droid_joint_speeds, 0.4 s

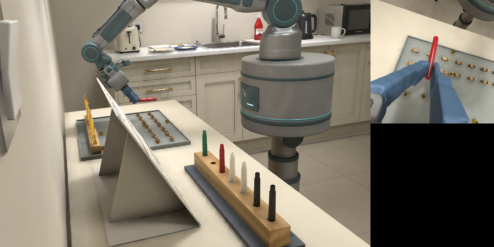R joints 19 70 62 -10 82 -14, 553 -225 99, -58 1 -81, 1 100 1, 9. Torso joints 275. Base. Camera 785 1216 444, -28 -91 -30, -95 30 -4

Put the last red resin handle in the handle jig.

[0.08, -0.69, 0.63, 0.21, -0.44, 0.00, 1.00, 0.000, 0.000, 0.000, 0.000]
